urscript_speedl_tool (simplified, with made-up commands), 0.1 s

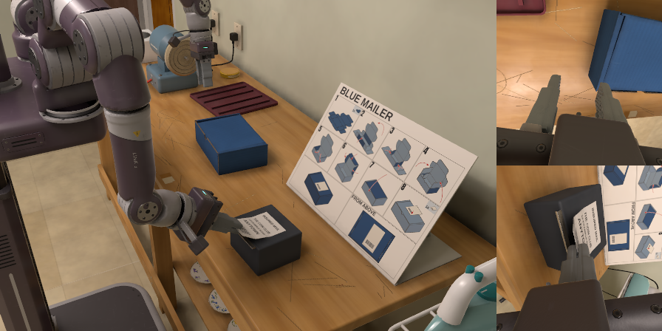R -29 619 789, 70 57 43, 49 -82 29, 0. L -131 562 1428, 8 98 -18, 36 -20 -91, 44. Base. Camera 724, 0 52 86, 100 0 0

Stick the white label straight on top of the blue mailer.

right: speedl(in_tool([-0.003, 0.129, -0.041, 0.00, 0.00, 0.00]), a=5)
right: rq_move(255)
left: speedl(in_tool([0.000, 0.000, 0.000, 0.00, 0.00, 0.00]), a=5)
left: rq_move(134)
set_base([0.000, 0.000, 0.00])
